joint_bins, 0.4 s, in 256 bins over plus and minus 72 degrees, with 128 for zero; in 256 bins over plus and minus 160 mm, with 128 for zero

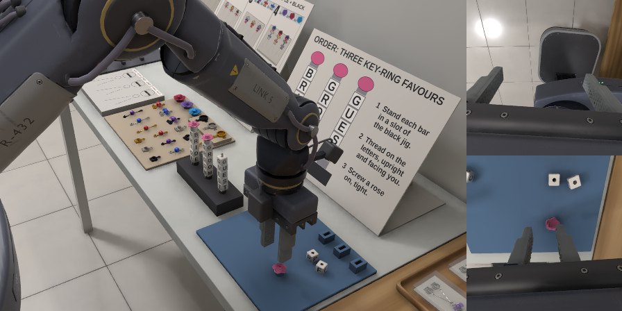R joints -10 52 -6 85 -20 47 10, 539 -152 55, 0 0 -100, 17 -98 0, 31. L joints -15 -10 -2 132 -22 64 24, 262 217 230, 0 0 -100, 0 -100 0, 110. Torso joints 530. Base. Camera 230 -654 615, 35 75 -56, 91 -42 0

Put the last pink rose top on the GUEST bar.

132 128 131 128 125 128 115 72 128 128 128 128 128 128 128 255 128 128 128 128
